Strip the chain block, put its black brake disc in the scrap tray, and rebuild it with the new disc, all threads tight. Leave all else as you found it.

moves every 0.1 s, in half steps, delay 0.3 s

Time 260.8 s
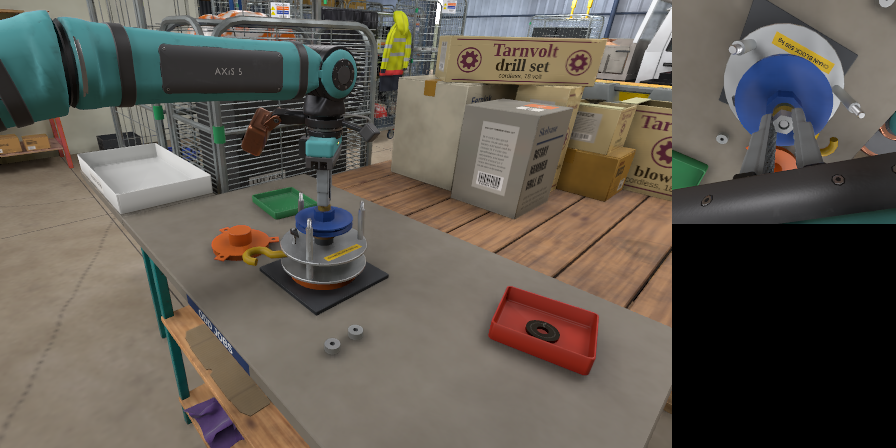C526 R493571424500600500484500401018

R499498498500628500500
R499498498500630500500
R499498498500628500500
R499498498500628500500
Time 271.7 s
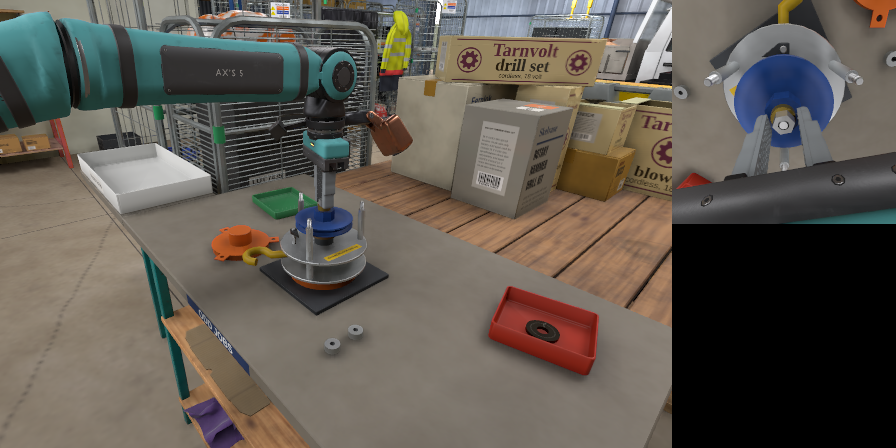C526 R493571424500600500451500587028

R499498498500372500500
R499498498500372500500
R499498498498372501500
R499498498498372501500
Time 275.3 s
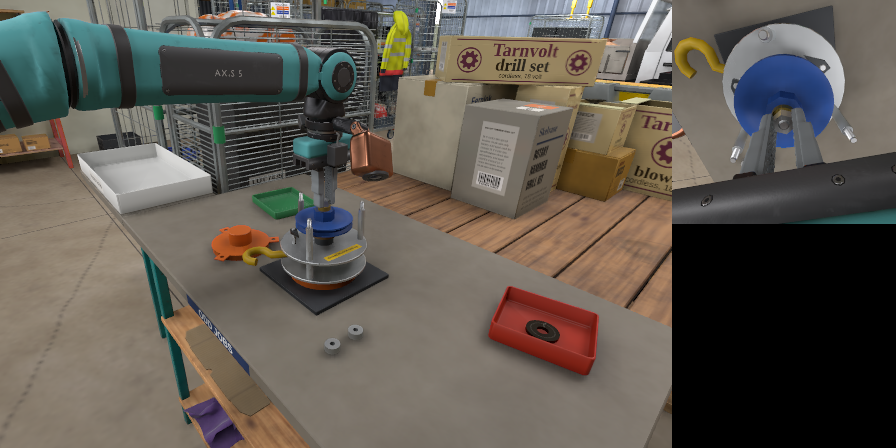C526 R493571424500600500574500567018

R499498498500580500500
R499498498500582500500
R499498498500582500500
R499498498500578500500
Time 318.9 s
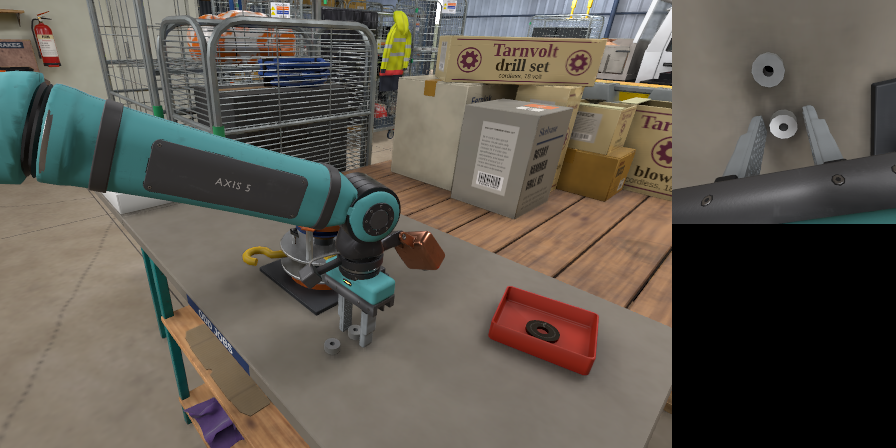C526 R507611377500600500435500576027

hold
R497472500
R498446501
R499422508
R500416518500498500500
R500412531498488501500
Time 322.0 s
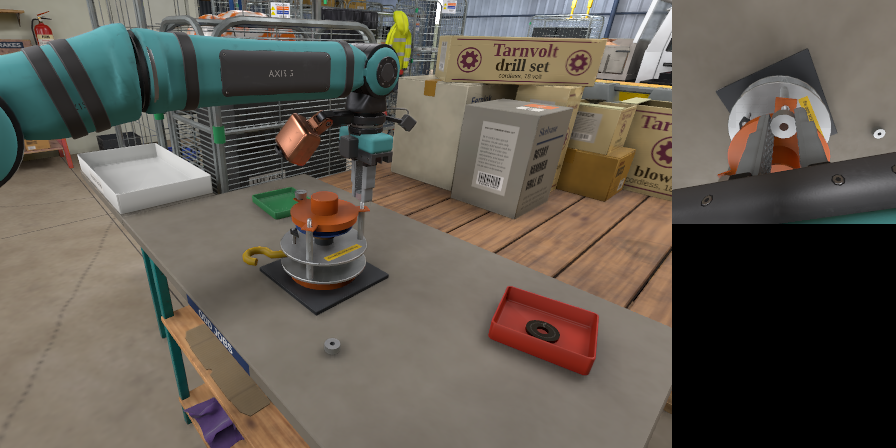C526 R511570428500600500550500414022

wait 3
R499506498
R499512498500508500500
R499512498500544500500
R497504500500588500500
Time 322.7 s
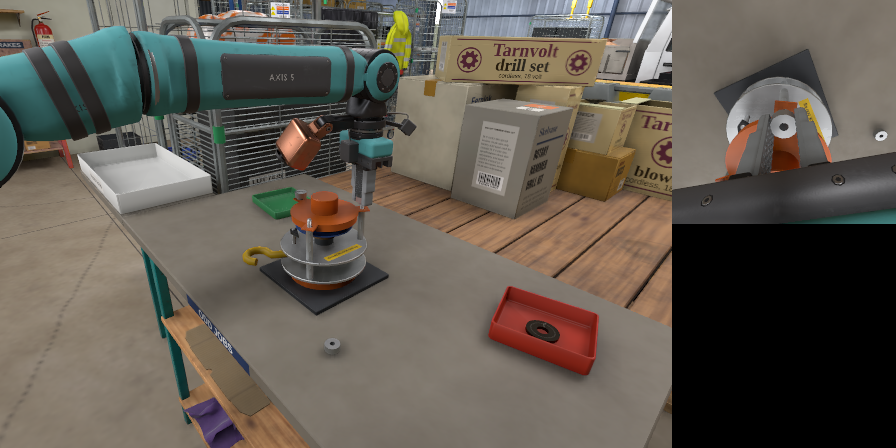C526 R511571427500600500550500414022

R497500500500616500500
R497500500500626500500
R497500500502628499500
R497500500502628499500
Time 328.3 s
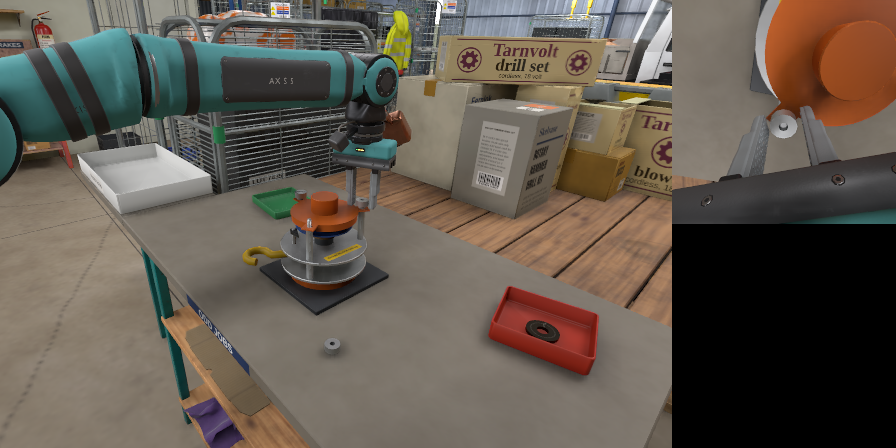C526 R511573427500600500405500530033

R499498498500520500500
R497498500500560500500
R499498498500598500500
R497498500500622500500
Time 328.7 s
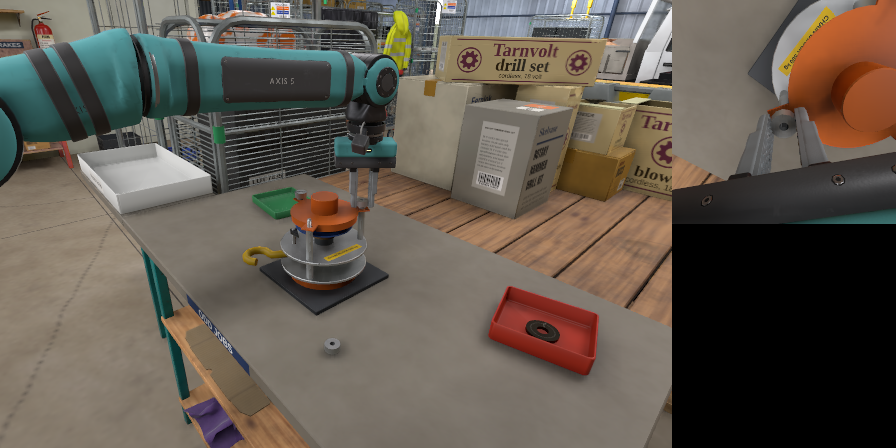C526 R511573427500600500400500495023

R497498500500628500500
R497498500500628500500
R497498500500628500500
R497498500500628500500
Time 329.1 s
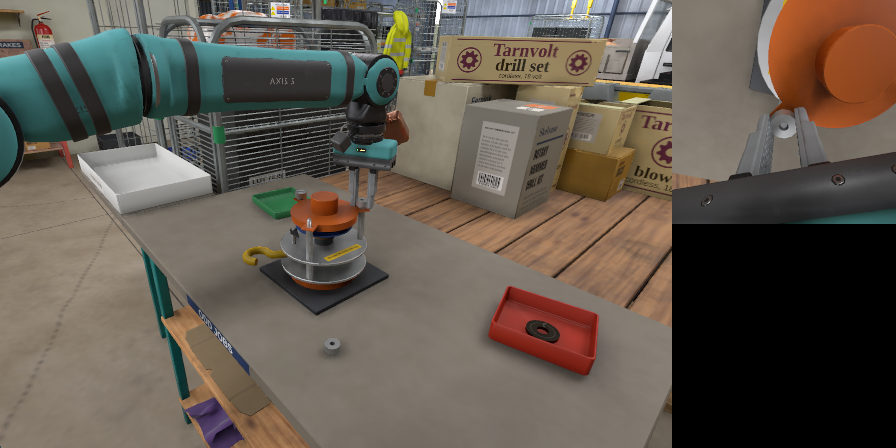C526 R511573427500600500411500545022

R497498500500628500500
R497498500500628500500
R497498500500628500500
R497498500500628500500
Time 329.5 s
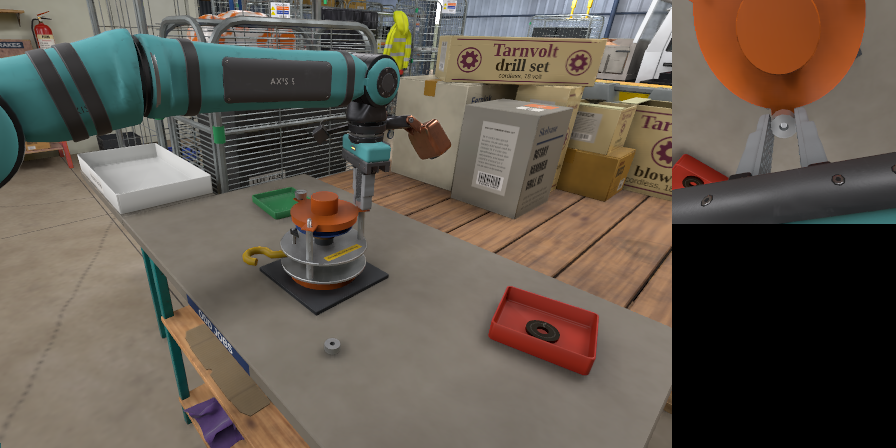C526 R511573427500600500472500596022

R497498500500628500500
R497498500500628500500
R497498500500628500500
R497498500500628500500
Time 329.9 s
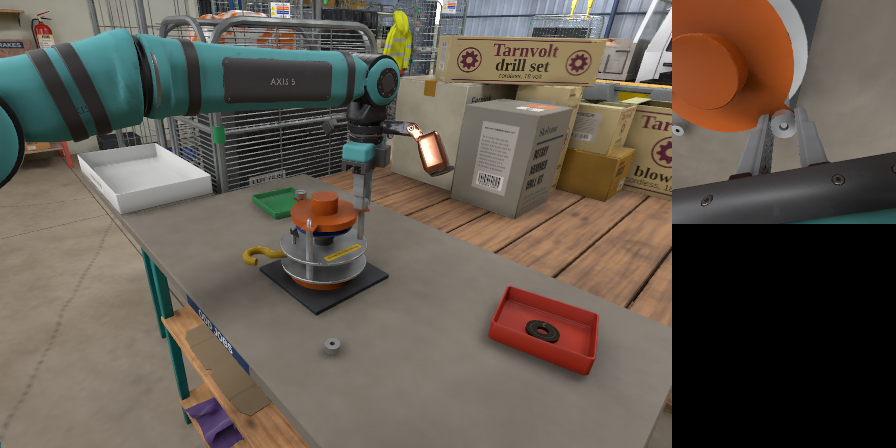C526 R511573427500600500551500586022

R497498500499628498500
R497498500499628498500
R497498500500628500500
R497498500500616500500
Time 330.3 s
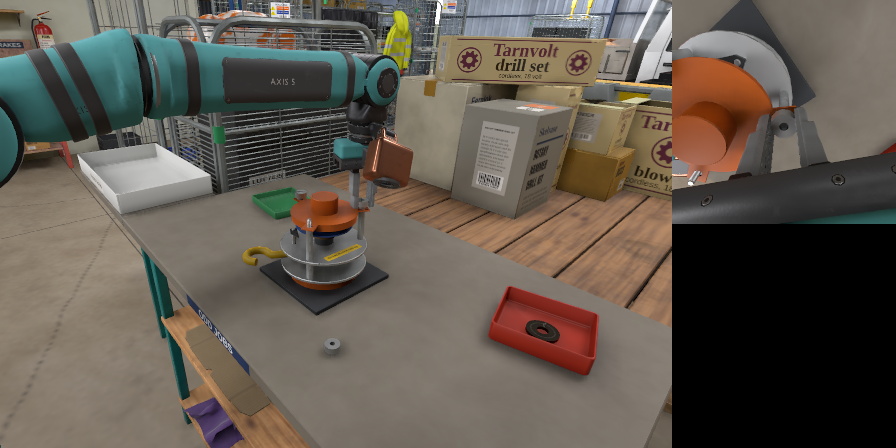C526 R511574427500600500598500521022

R497498500500574500500
R497498500500532500500
hold
hold
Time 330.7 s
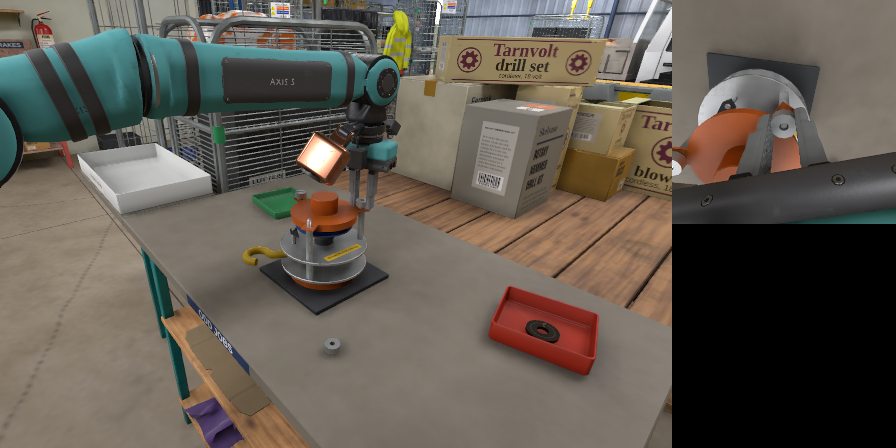C526 R511574427500600500583500445022

R497498500500494500511
R497498500500480500500
R497498500500444500500
R497498500500406500500
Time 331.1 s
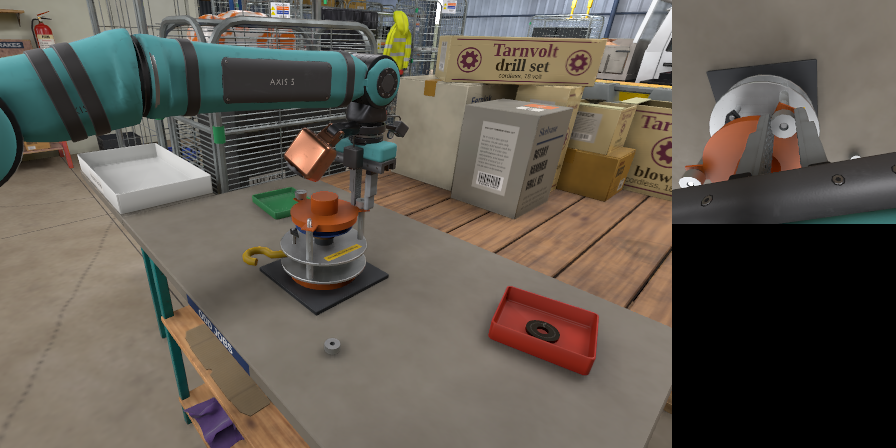C526 R511574427500600500574500433022

R497498500500380500500
R499498498499370498500
R499496498499368498500
R499496498500370500500
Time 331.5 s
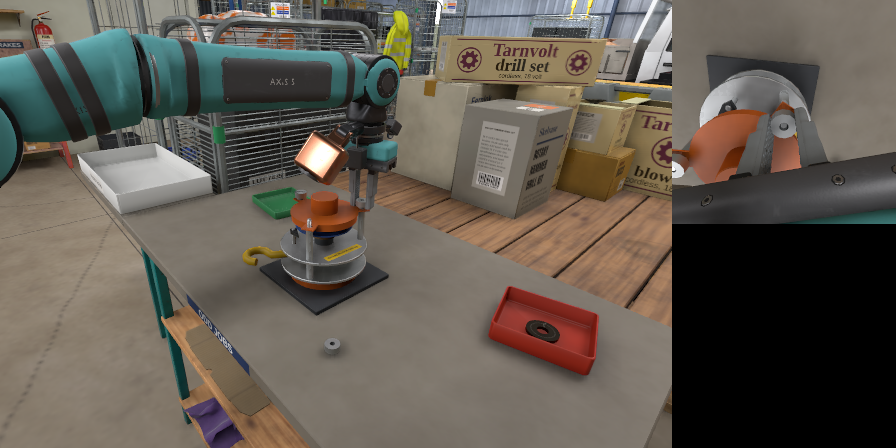C526 R511574427500600500590500457029

R497498500500374500500
R499498498502374499500
R499498498502374499500
R499496498502374499500
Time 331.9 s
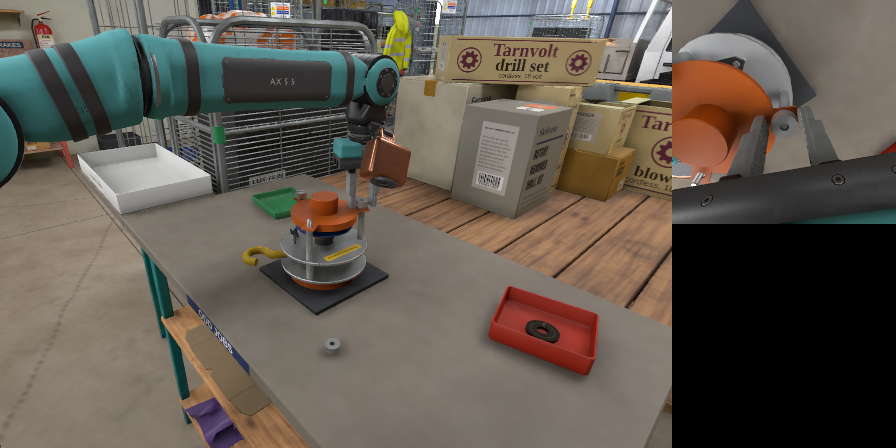C526 R511573428500600500592500538033

R499498498500374500500
R499498498500374500500
R499498498500374500500
R497496500502376499500
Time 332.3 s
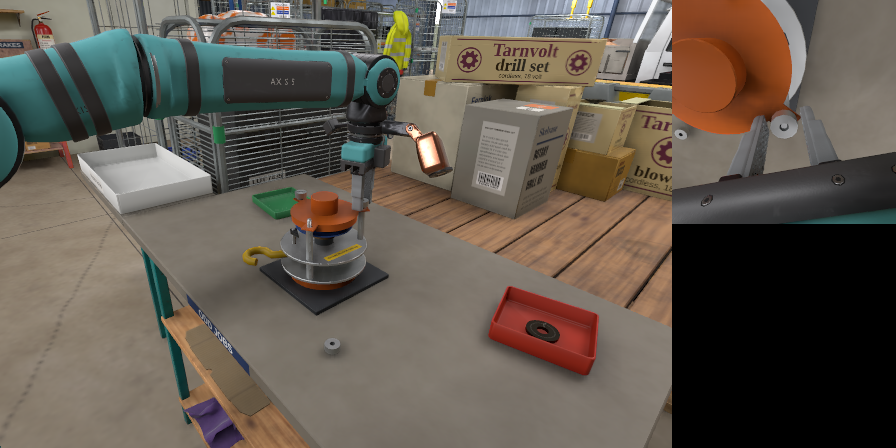C526 R511574427500600500537500593033

R497496500502374499500
R499496498502372499500
R499498498500370500500
R499498498501372502500
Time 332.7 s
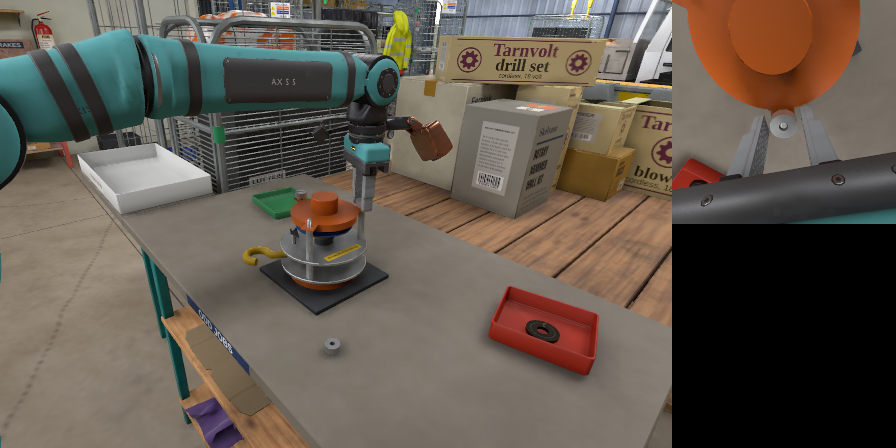C526 R511574428500600499458500591033

R499498498501374502500
R499498498501374502500
R499498498500374500500
R499498498500374500500
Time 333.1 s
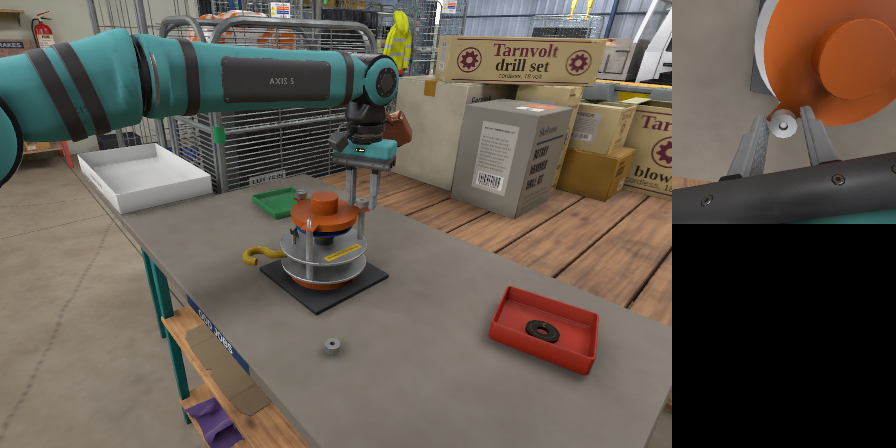C526 R511573428500600500405500531033

R499498498500384500500
R499498498500422500500
R497498500500464500480
R497496500500496500500
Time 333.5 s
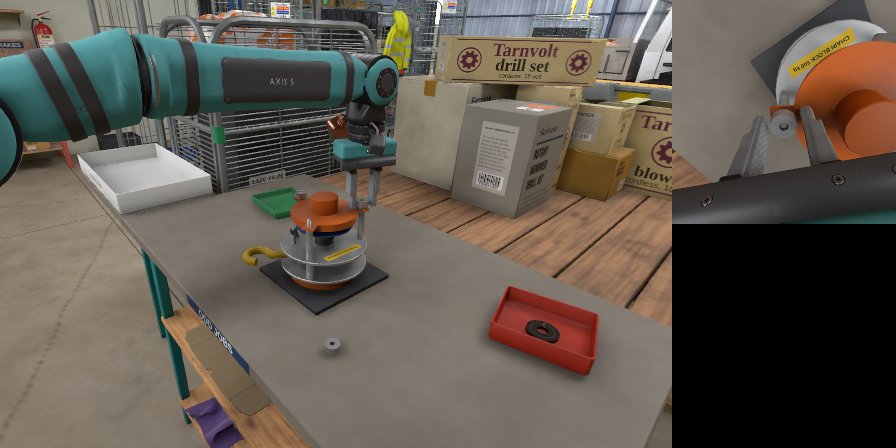C526 R511574427500600500412500453033

R497496500498518501500
R497496500500558500500
R499498498500596500500
R499498498500622500500
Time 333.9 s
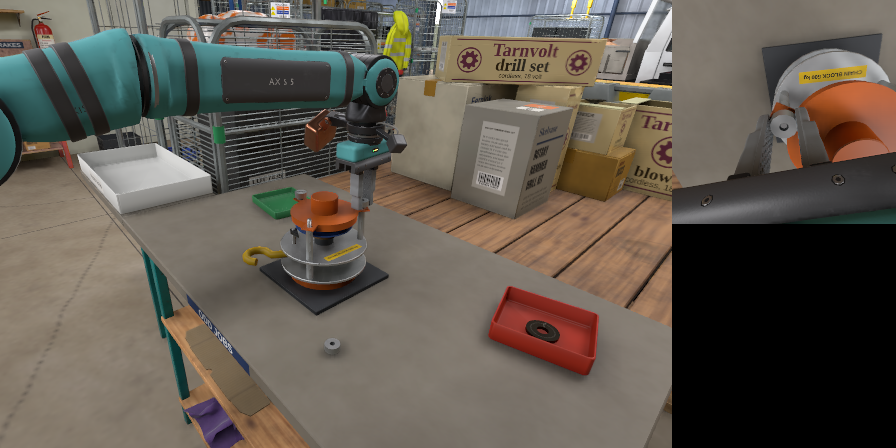C526 R511574427501600500433501426024

R499498498500626500500
R497498500500626500500
R497498500500626500500
R497498500500626500500
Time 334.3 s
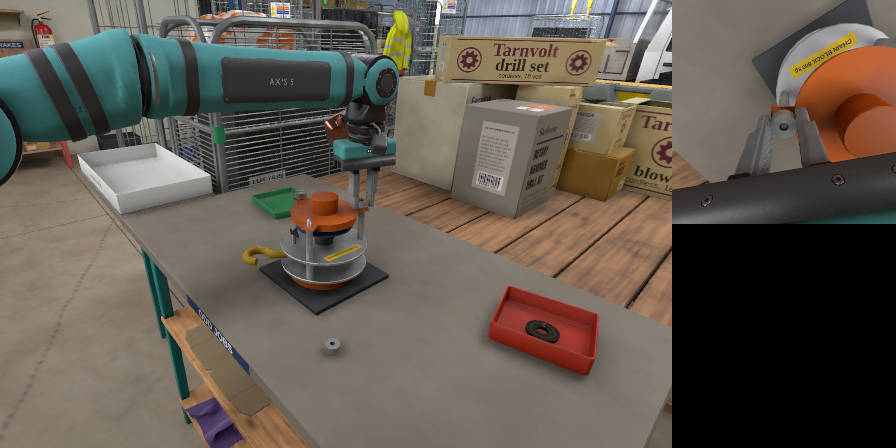C526 R511574427501600500405500468024

R497496500500626500500
R497496500500626500500
R497496500500626500500
R497498500502626499500
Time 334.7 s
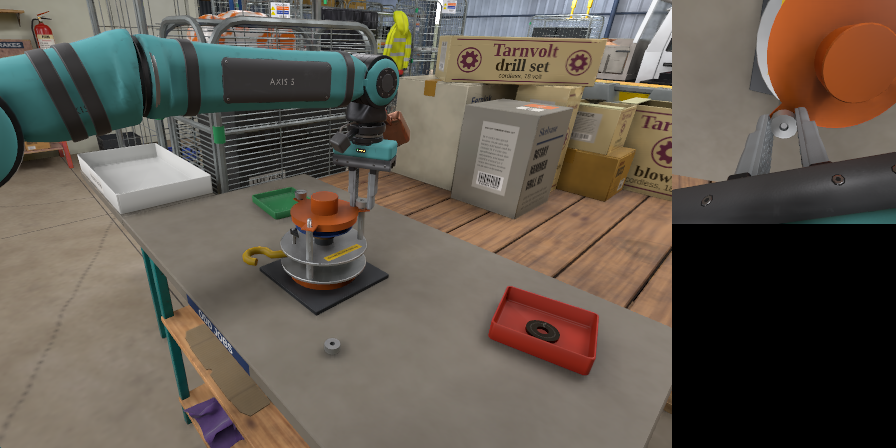C526 R511574427500600500411500546024

R497498500502626499500
R497498500502626499500
R497498500502626499500
R497498500500626500500
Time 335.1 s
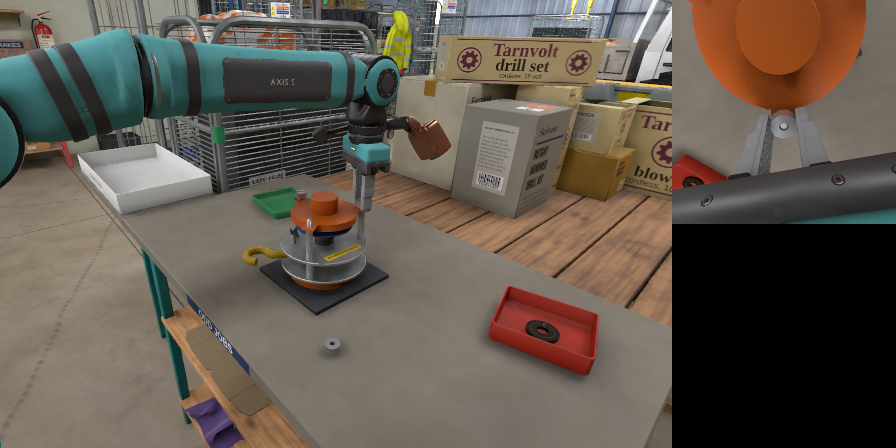C526 R511574427500600500472500596024

R497498500500626500500
R497498500500626500500
R497498500500626500500
R497498500499626498500
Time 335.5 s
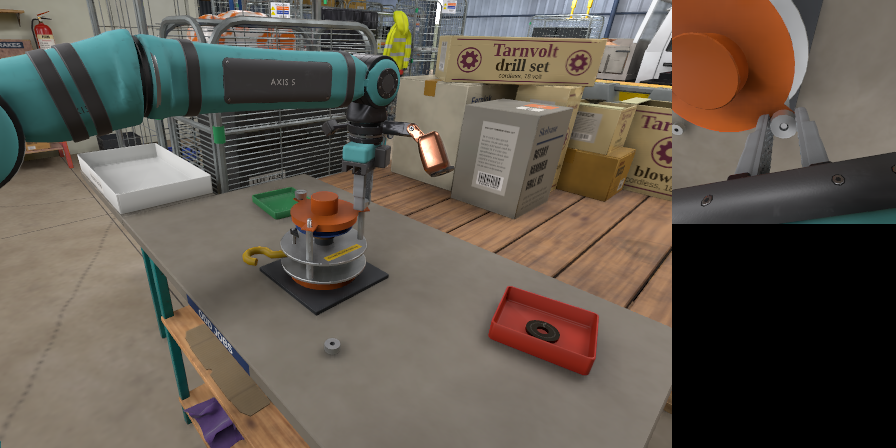C526 R511574427500600500550500587024

R497498500499626498500
R497496500499626498500
R497496500499626498500
R497496500499618498500
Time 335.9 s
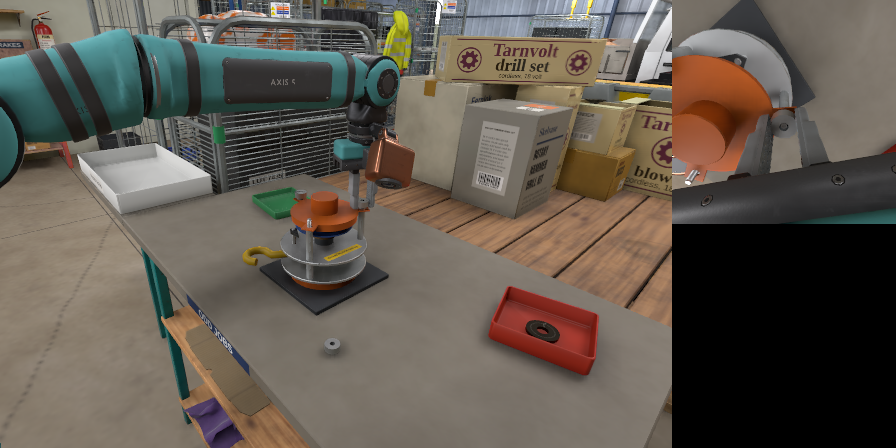C526 R511574427500600500597500524024

R497496500500582500500
hold
hold
hold
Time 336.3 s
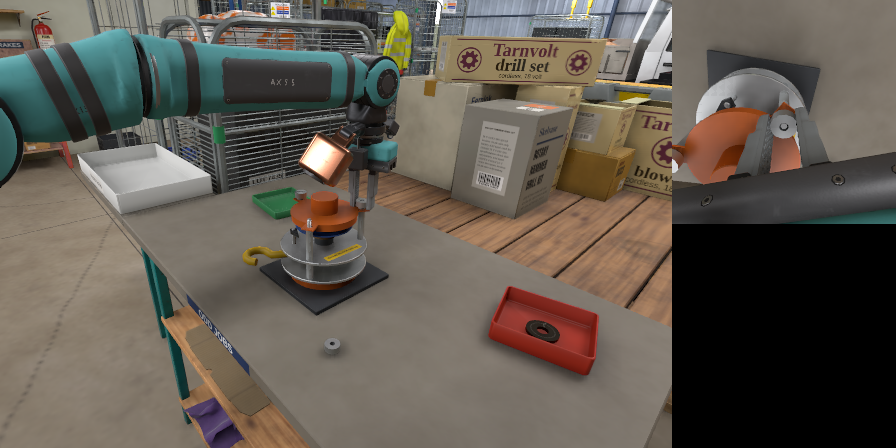C526 R511574427500600500585500447024

R497496500499494498510
R497496500499482498500
R499498498500444500500
R499498498500404500500
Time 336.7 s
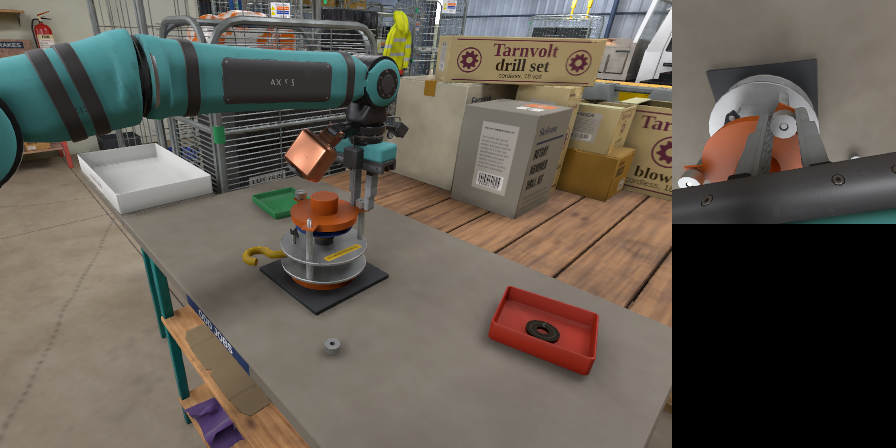C526 R511574427500600500575500434024

R499498498500378500500
R499498498500370500500
R499498498500370500500
R499498498500370500500
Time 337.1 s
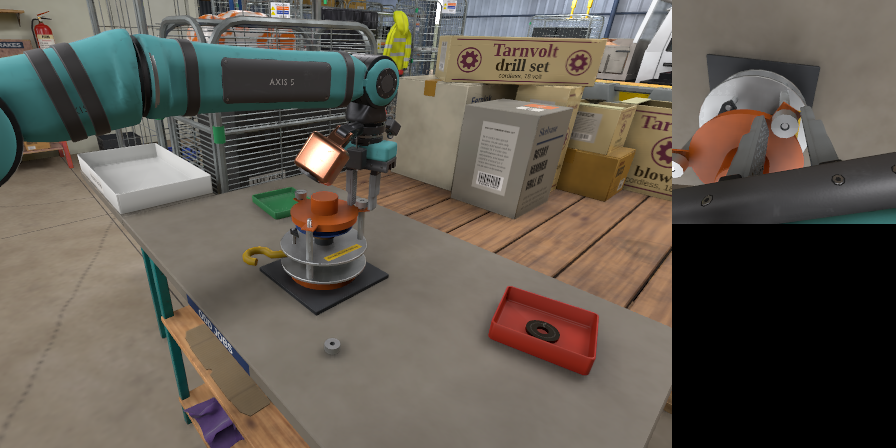C526 R511574428500600500591500459034

R497496500499370498500
R497496500500370497500
R499498498502370499500
R499498498500370500500
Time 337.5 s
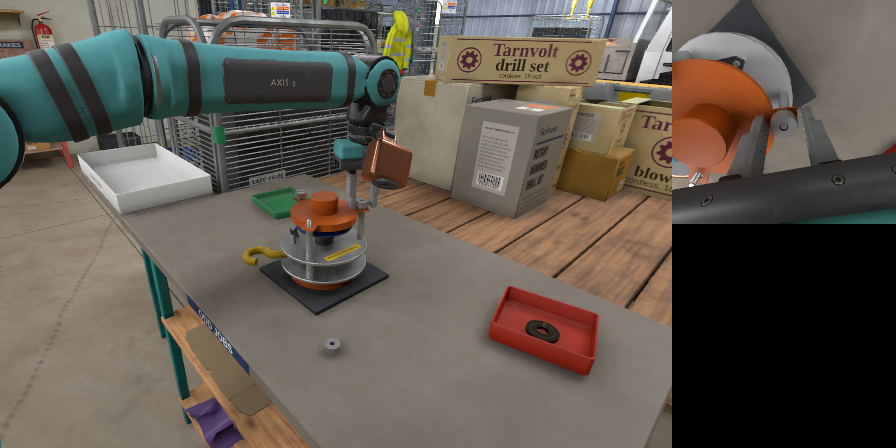C526 R511574427499600500592501540034

R499498498500370500500
R497498500500370500500
R499498498502370499500
R499498498502370499500
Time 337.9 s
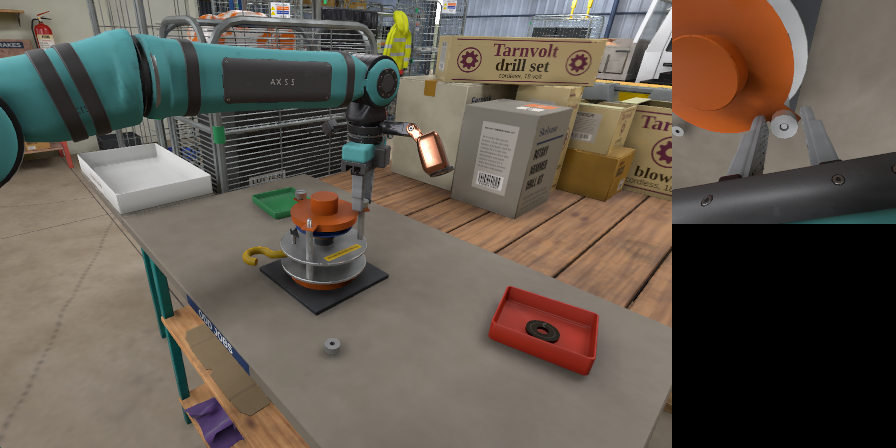C526 R511574427500600500533500595034

R499496498502370499500
R499496498501370502500
R499498498501370502500
R499498498500370500500
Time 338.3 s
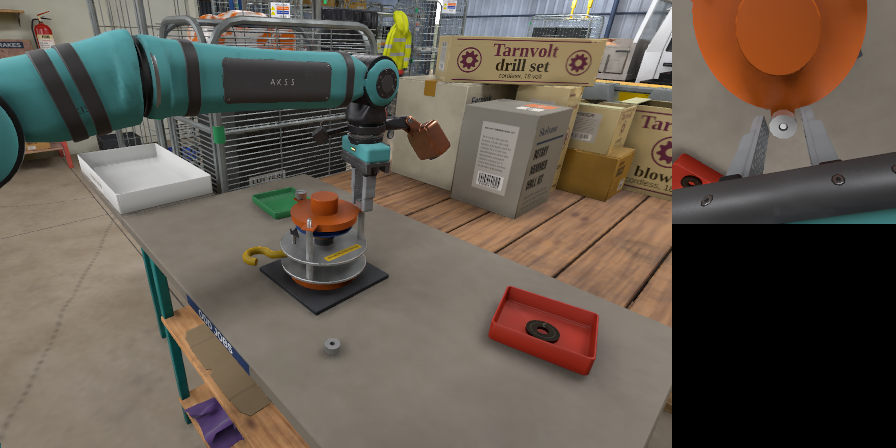C526 R511574428500600500452501588034

R499498498500372500500
R497496500500372500500
R499498498500370500500
R499498498500370500500
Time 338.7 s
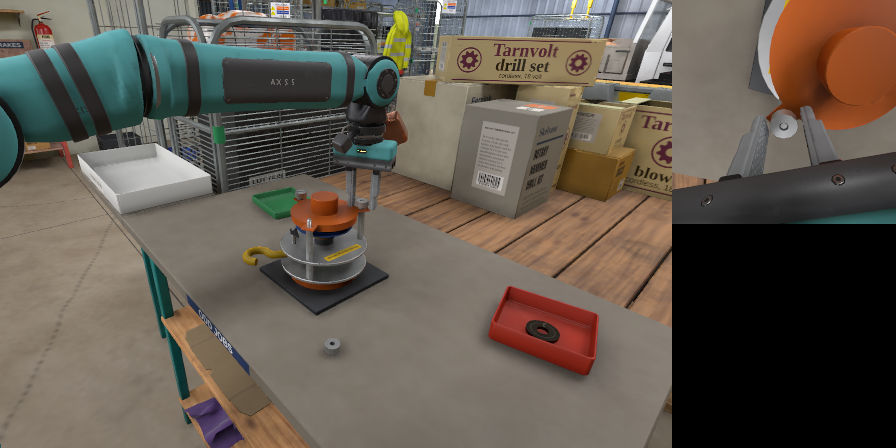C526 R511574428500600500403500524034

R499498498498374501500
R499498498498410501500
R499498498500454503479
R499496498501492502500
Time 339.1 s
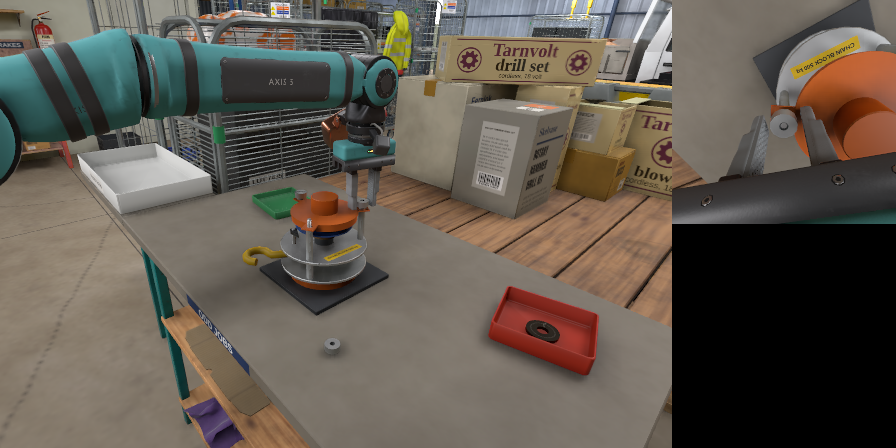C526 R511574427501600500417501444034

R499496498500514500500
R497498500500552500500
R497498500500592500500
R497498500500622500500
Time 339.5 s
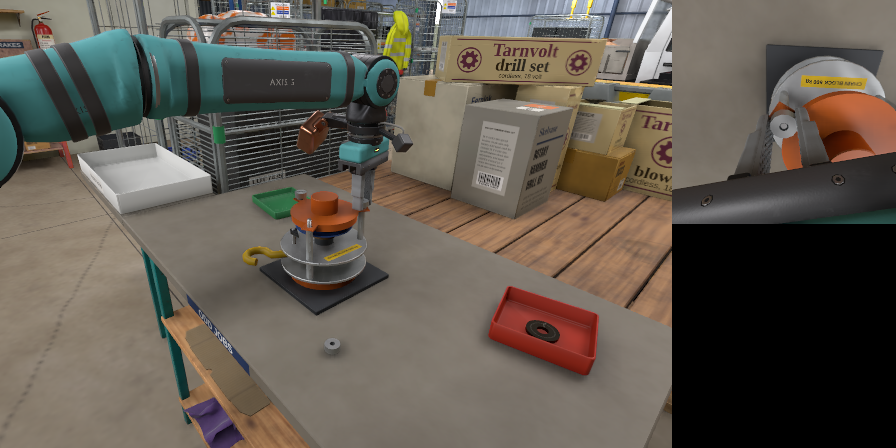C526 R511574427500600500445500416023

R499498498500630500500
R499498498500630500500
R499498498500630500500
R497498500500632500500
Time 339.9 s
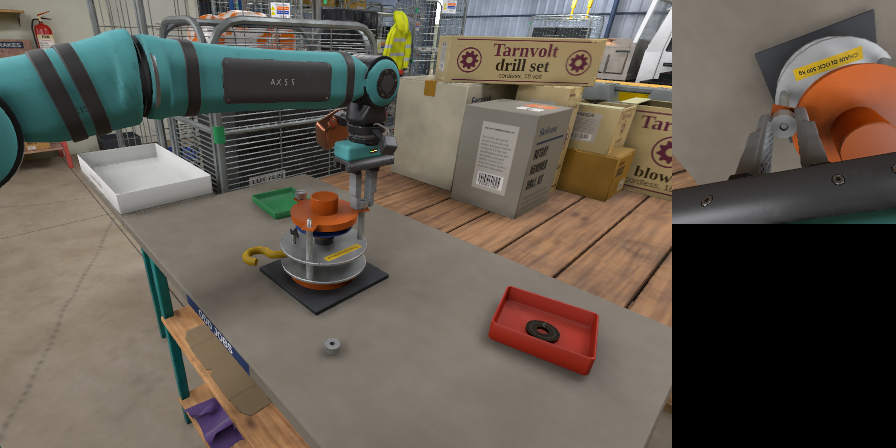C526 R511574427500600500413500451023

R497498500500632500500
R497498500500632500500
R497498500500630500500
R497498500500630500500
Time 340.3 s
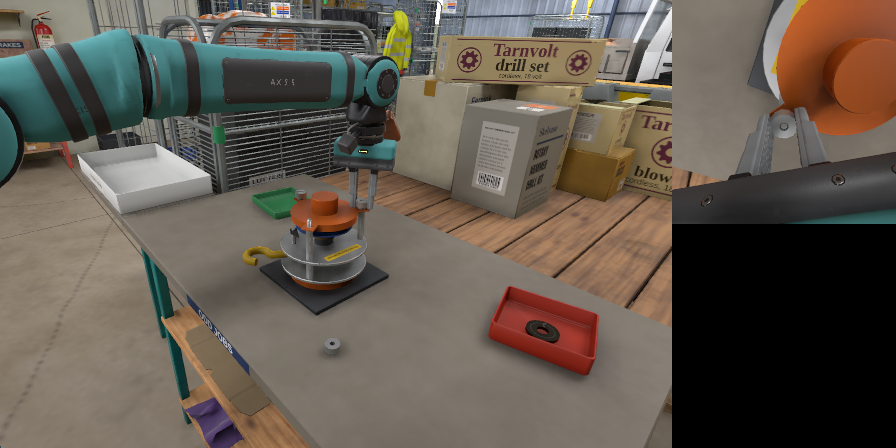C526 R511574427500600500405500532023

R497498500500630500500
R497498500500632500500
R497498500500632500500
R497498500500630500500
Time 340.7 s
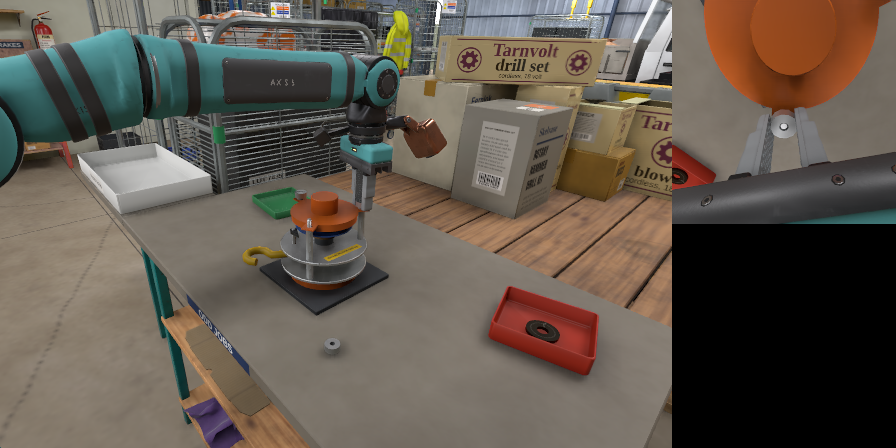C526 R511574427500600500461500592023

R497498500500630500500
R497498500500630500500
R497498500500626500500
R497498500500590500500
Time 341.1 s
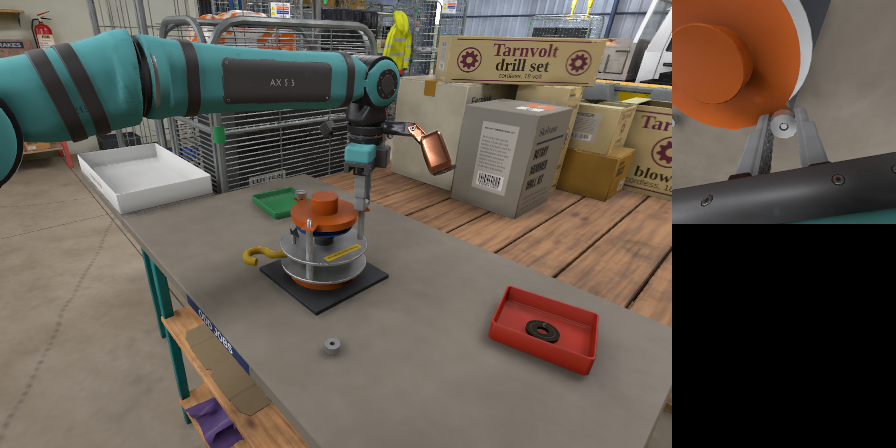C526 R511574427500600500542500591023

R497498500500546500500
hold
hold
hold
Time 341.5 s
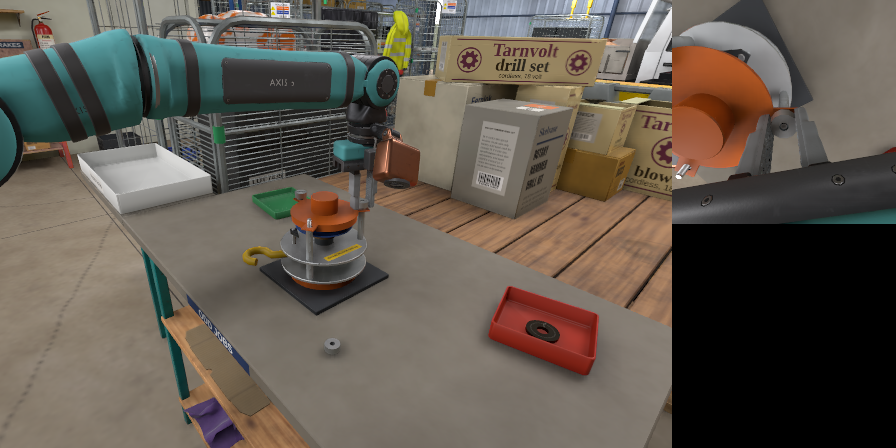C526 R511574427500600500593500537023

R497498500500504500517
R497494500500502500500
R499476498500496500500
R499456496500482500500
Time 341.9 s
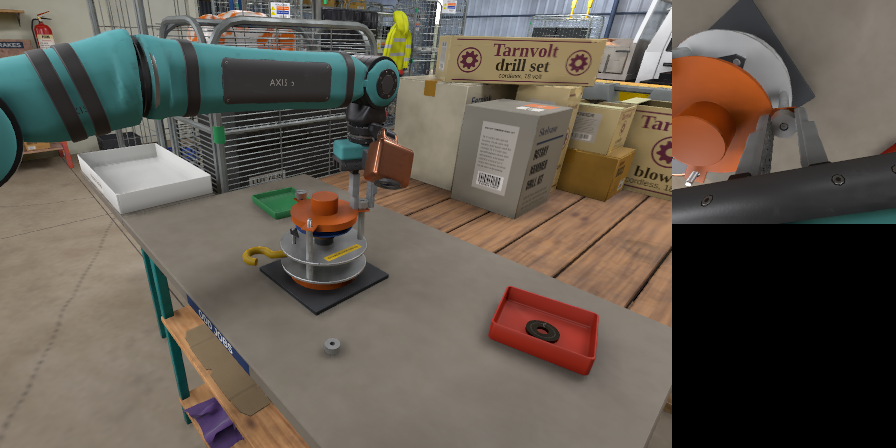C526 R511574427500600500595500533023

R496448483500454500500
R490456466500428500500
R485476442500410500500
R480494420500404500500
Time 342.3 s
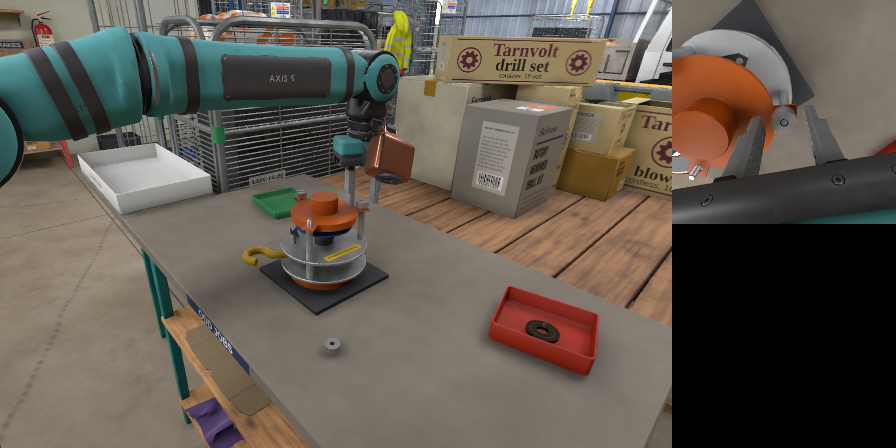C526 R511571427500600500593500536040

R474516394500404500500
R472534375500404500500
R468550365500404500500
R470558364500404500500
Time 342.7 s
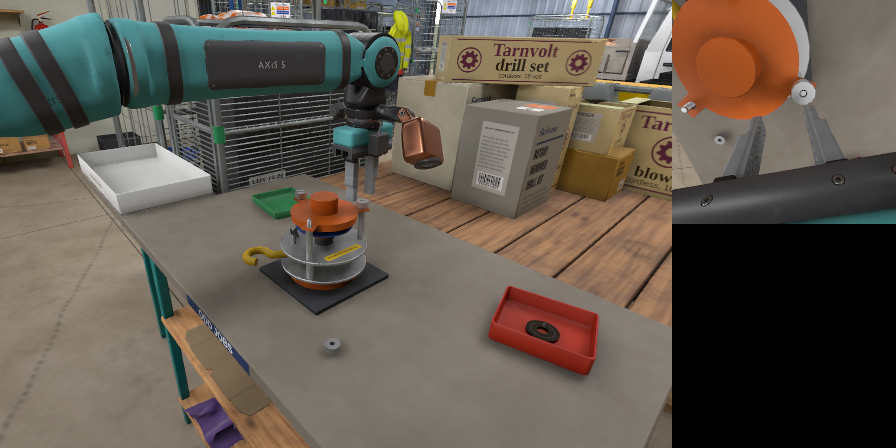C526 R509566419500600500564500577040

R471564371502404499500
R473566380500404497500
R474568397499404498500
R478568414499408498500
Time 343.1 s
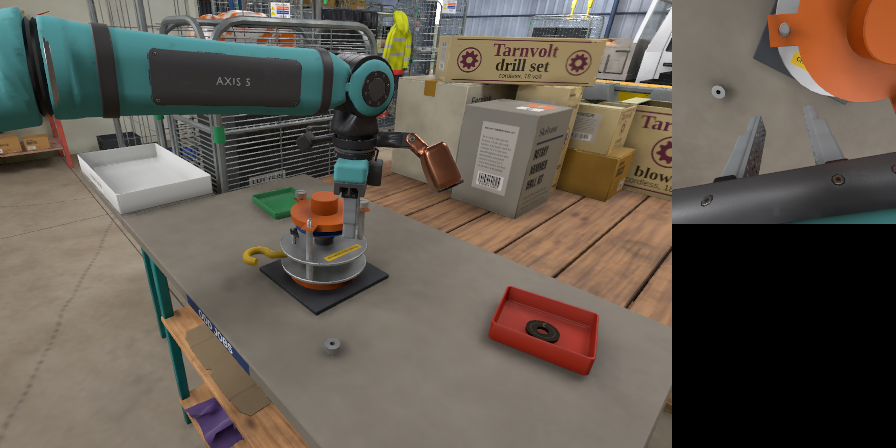C526 R504574395499600500508500600040

R485570435500432500500
R489570449500458500500
R492564468500482500500
R494552484
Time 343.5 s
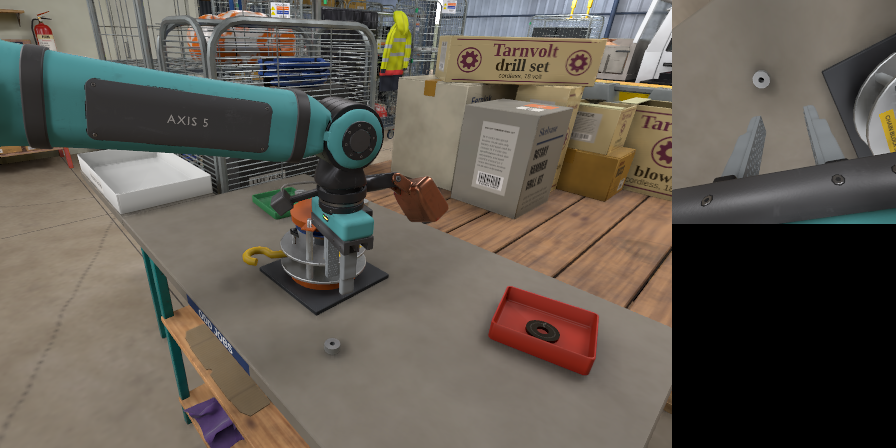C526 R499587376500600500450500586040

R495532494
hold
hold
hold
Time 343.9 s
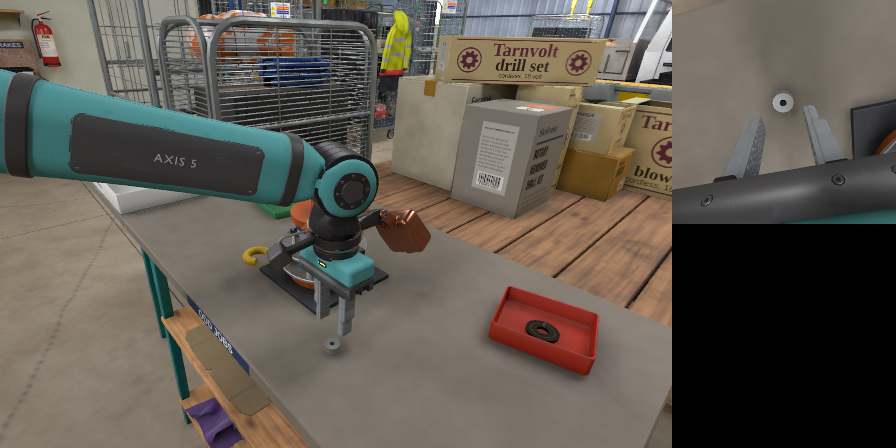C526 R498599368500600500434500575040

hold
R500522500
R499546498
R497554500
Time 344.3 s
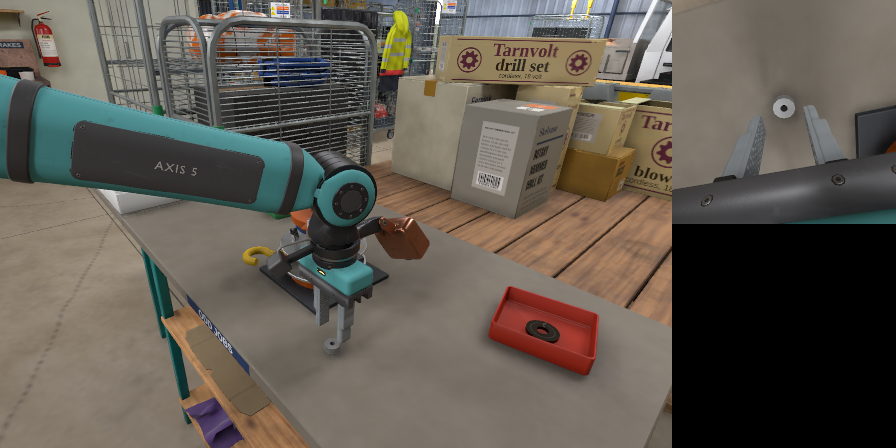C526 R498601368500600500434500575040

R497542500
R497522500
hold
hold
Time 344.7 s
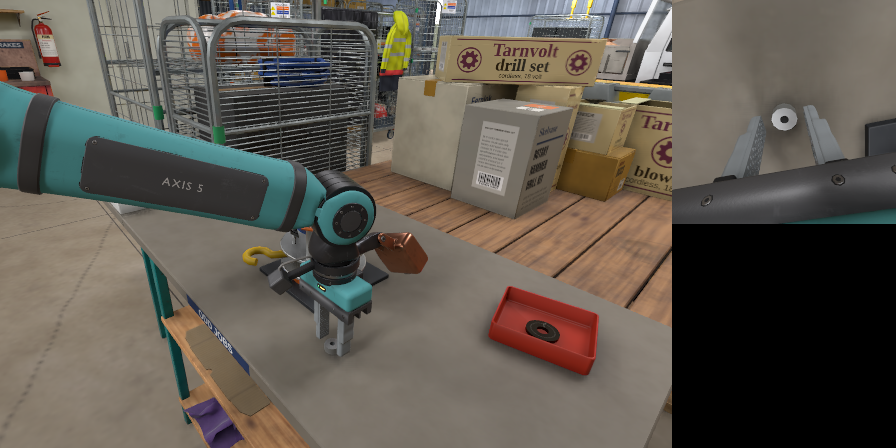C526 R498609368500600500434500575040

hold
R500498500500500500460
hold
hold
